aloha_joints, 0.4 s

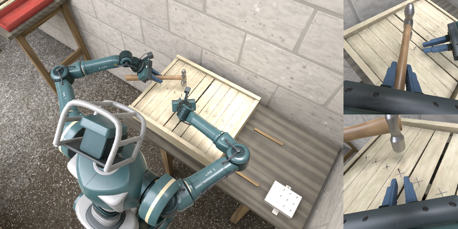R joints 91 26 -99 106 -132 48 60, 528 45 151, 58 49 -66, 64 -77 -1, 16. L joints 95 62 -90 104 -76 51 -16, 534 189 214, 41 -56 -72, -82 -58 -1, 20. Torso joints 255. Base. Camera -81 -406 1287, 38 34 -86, 60 -80 -5
[1.664, 1.076, -1.579, 1.811, -1.326, 0.887, -0.287, 0.19, 1.595, 0.447, -1.735, 1.848, -2.306, 0.832, 1.043, 0.14, 0.255, 0.000, 0.000, 0.000]

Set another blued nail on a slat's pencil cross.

[1.661, 1.082, -1.576, 1.816, -1.323, 0.875, -0.291, 0.00, 1.470, 0.607, -1.677, 2.075, -2.702, 0.843, 1.227, 0.14, 0.255, 0.000, 0.000, 0.000]
